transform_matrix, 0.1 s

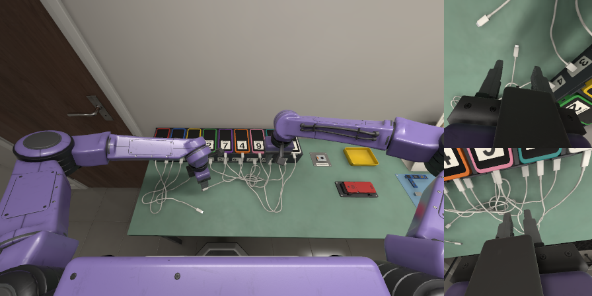R 475 -203 953, 0 0 -100, -1 -100 0, 22. L 409 81 903, -1 0 -100, 93 38 0, 52. Base. Head 0 55. Camera 122 0 1538, 57 0 -82, 0 -100 0
right matrix: 1.000 -0.011 0.000 0.475 -0.011 -1.000 -0.004 -0.203 0.000 0.004 -1.000 0.953; gripper: 0.022
left matrix: -0.379 0.925 -0.007 0.409 0.925 0.379 0.005 0.081 0.007 -0.005 -1.000 0.903; gripper: 0.052
base: 0.000 0.000 0.000
head: 0.000 0.961

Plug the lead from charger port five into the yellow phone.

right matrix: 1.000 -0.011 -0.001 0.474 -0.011 -1.000 -0.005 -0.203 -0.001 0.005 -1.000 0.952
left matrix: -0.445 0.896 -0.008 0.407 0.896 0.445 0.004 0.075 0.007 -0.005 -1.000 0.897
